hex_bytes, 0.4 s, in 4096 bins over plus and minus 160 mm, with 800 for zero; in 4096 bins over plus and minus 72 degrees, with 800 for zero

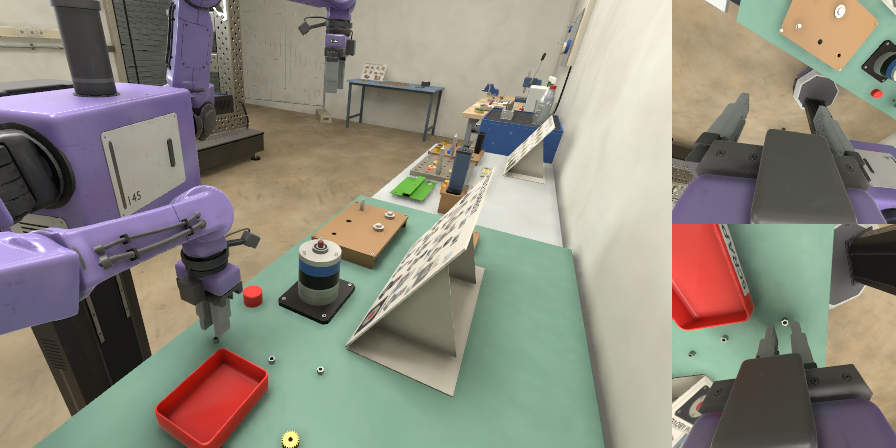R -181 444 453, 1 100 0, -89 0 45, 22. L 4 104 1008, 0 100 0, -17 0 -99, 94. Base. Camera 488, 3 46 89, 100 -7 0

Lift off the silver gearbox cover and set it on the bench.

5816C84D47F57FF50E000800800800800800800000800800800
